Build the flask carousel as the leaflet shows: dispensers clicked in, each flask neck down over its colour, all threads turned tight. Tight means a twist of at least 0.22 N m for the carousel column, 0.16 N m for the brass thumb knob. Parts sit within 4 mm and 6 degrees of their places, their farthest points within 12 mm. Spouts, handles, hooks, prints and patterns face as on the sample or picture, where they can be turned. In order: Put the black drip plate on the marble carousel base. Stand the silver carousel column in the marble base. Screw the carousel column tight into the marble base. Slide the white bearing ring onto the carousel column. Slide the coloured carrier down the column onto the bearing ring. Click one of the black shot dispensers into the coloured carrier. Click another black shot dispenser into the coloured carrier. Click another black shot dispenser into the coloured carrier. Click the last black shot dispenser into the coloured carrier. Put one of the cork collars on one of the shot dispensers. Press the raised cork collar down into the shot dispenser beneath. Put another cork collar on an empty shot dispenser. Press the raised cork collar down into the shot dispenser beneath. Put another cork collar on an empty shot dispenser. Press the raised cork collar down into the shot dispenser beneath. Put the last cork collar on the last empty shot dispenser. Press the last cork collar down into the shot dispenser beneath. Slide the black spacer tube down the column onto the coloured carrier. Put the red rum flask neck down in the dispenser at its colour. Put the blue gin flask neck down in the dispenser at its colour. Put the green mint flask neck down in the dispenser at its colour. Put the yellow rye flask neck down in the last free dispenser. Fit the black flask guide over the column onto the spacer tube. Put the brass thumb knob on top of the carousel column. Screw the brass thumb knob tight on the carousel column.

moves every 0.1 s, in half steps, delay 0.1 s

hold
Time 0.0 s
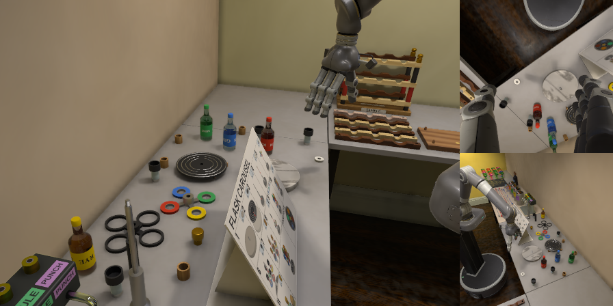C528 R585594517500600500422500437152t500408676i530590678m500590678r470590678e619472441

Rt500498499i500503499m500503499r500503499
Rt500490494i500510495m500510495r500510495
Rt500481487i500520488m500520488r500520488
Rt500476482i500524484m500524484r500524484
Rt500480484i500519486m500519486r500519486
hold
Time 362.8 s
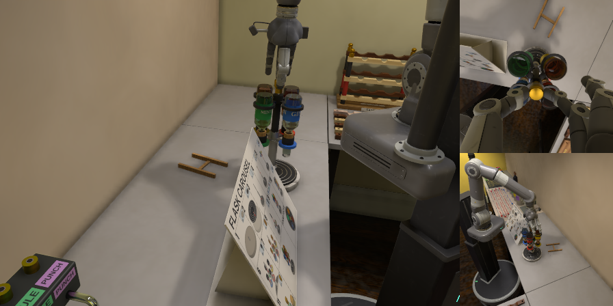C528 R540577517500600501514499599023t500475675i530594676m500522677r470595676e609459465

R500500500497598501500
R500500500497596501500
R500500500497594501500
R500500500500594500500
R500500500500594500500
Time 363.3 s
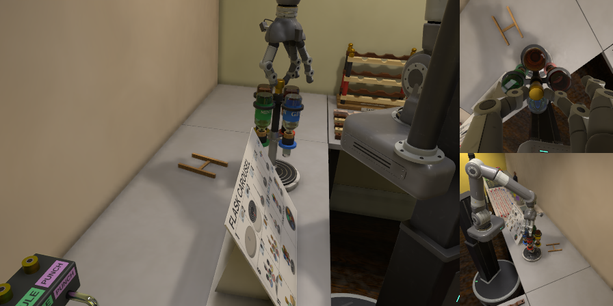C528 R540577517500600500588500548023t500475675i530594676m500522677r470595676e608459466

R500500500499594502500
R501500498499594502500
R501500498500594500500
R501500498500590500500
R501500498499568502500
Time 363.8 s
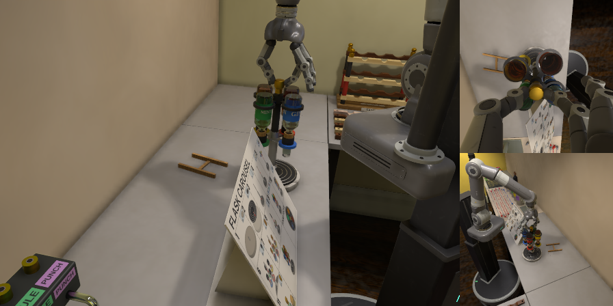C528 R540577517501600500588499453023t500475675i530594676m500522677r470595676e608459465

R501500498499544502500
R500500500502522501500
hold
hold
Rt500521492m500469487
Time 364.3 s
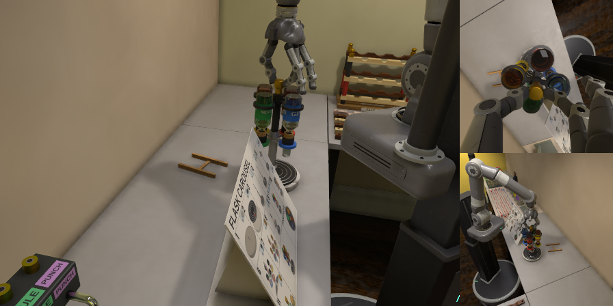C528 R540577517500600500576500435023t500475675i530594676m500522677r470595676e608459465

R501500498500498500500t500507498m500489497
R501500498500492500500t500499500m500501500
R500502500500484500500t500498500m500502500
R500502500500468500500t500497500m500503500
R500500500501450503500t500497500m500503500
R502500501501428503500t500494500i500514493m500507500r500514492e507500503
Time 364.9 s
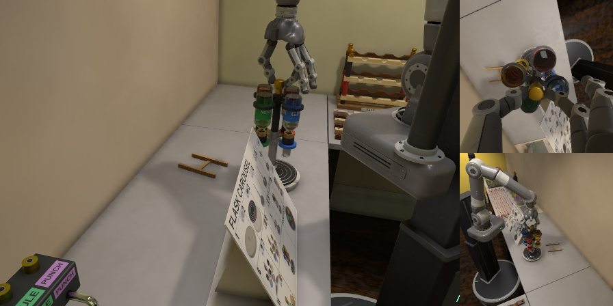C528 R540577517500600500587499451030t500471676i530594676m500525677r470595676e608459465

R502500501500412500500i500520489r500517491
R501500503500406500500t500497500r500517490
R497500501500406500500i500514490r500516489
R500498500500406500500i500511492r500512491
R500498500500406500500i500509493m500500501r500509492
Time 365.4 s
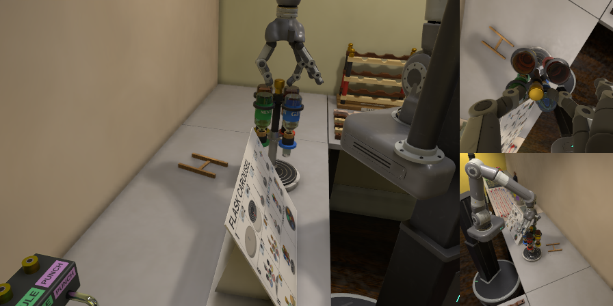C528 R540577517500600500594500533041t500467676i530616663m500532678r470618663e609459466

R500500500500406500500i500506495
R500500500500404500500
R500500500500406500500i500502498
R500500500500406500500r500501499
R500500500500406500500
